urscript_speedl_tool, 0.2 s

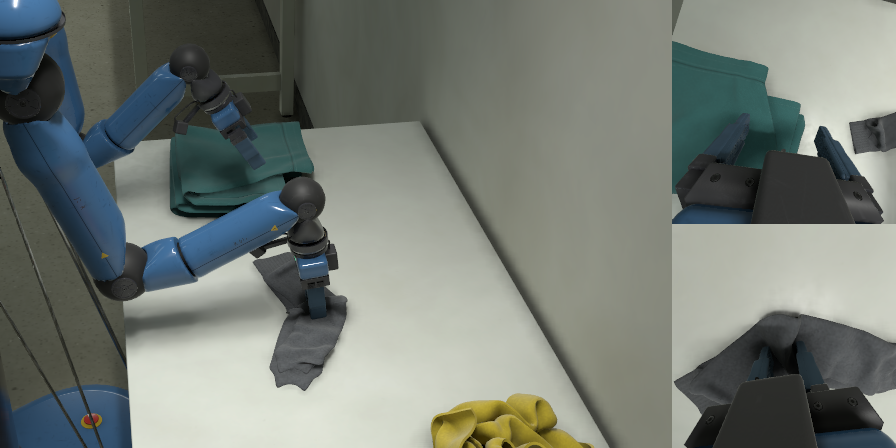R 4 1128 1407, 12 99 2, 18 -1 -98, 35. L -130 1010 1748, 51 85 11, 21 0 -98, 94. Base. Camera 1965, 2 56 83, 100 -4 0

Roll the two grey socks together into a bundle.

speedl(in_tool([0.002, -0.002, 0.003, 0.01, 0.01, 0.00]), a=5) # right
rq_move(186) # right
speedl(in_tool([0.000, 0.000, 0.000, 0.00, 0.00, 0.00]), a=5) # left
rq_move(1) # left
set_base([0.000, 0.000, 0.00])
